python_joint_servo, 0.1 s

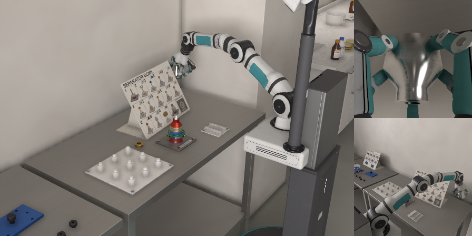R joints 17 57 43 1 53 -40, 862 -240 1029, 43 -11 -89, 84 40 36, 78, tips 0 -47 146, 44 -14 146, 28 38 146, -27 37 146, -47 -15 146. Torso joints 661. Base. Camera -692 1875 2007, 53 -72 -44, -80 -59 1
arm.servo_j([0.297, 0.995, 0.750, 0.022, 0.930, -0.696])
arm.gripper.move(0.078)
arm.move_thumb(0.000, -0.047, 0.146)
arm.move_index(0.044, -0.014, 0.146)
arm.move_middle(0.028, 0.038, 0.146)
arm.move_ring(-0.027, 0.037, 0.146)
arm.move_little(-0.047, -0.015, 0.146)
torso.move(0.661)
base.move(0.000, 0.000, 0.000)

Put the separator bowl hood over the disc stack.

arm.servo_j([0.299, 0.918, 0.757, 0.057, 1.008, -0.770])
arm.gripper.move(0.063)
arm.move_thumb(0.000, -0.027, 0.140)
arm.move_index(0.018, -0.005, 0.137)
arm.move_middle(0.009, 0.015, 0.136)
arm.move_ring(-0.010, 0.015, 0.137)
arm.move_little(-0.017, -0.006, 0.137)
